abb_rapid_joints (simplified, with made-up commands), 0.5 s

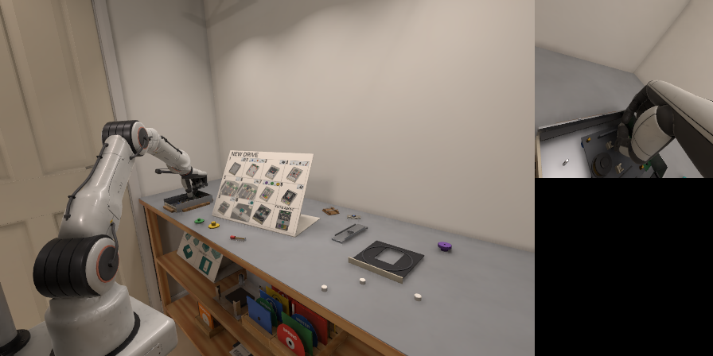R joints -33 43 71 -16 18 12, 774 467 22, 20 13 -97, 87 44 23, 0, tips 24 51 155, 26 79 157, 9 62 95, -14 59 85, -30 58 76. Torso joints 355. Base. Camera -138 -609 419, 81 54 -23, 54 -84 -7
MoveAbsJ [-32.5,42.8,71.4,-16.2,17.9,11.6], v10, fine, tool0;
g_MoveTo 0.0;
Set_thumb [24.2,51.2,155.2];
Set_index [25.9,78.9,157.2];
Set_middle [9.0,62.1,94.7];
Set_ring [-13.6,58.7,84.6];
Set_little [-30.4,57.6,76.5];
Set_torso [355.0];
Set_base [0.0,0.0,0.0];

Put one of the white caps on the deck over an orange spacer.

MoveAbsJ [-32.5,42.9,71.3,-16.2,17.9,11.6], v10, fine, tool0;
g_MoveTo 4.0;
Set_thumb [24.1,48.3,154.2];
Set_index [24.8,85.3,156.7];
Set_middle [8.9,62.2,95.0];
Set_ring [-13.8,58.9,84.4];
Set_little [-29.9,57.5,76.4];
Set_base [0.1,0.1,0.0];
